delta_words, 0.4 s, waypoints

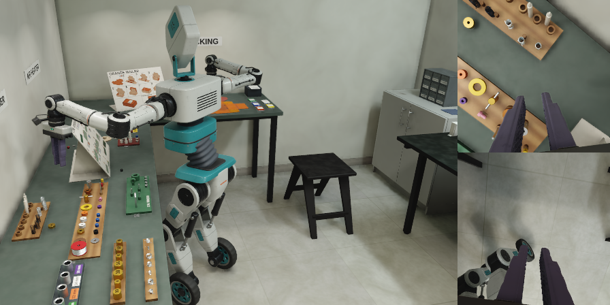R -99 717 2504, 2 100 -8, 97 0 23, 19. L -710 722 1567, -5 100 -8, -86 0 51, 26. Base. Camera 899, 0 39 92, 100 -1 0

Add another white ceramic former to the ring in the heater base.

R right 0 L left 107 down 33 near 89 tipaway 1 cw 23 B500500500
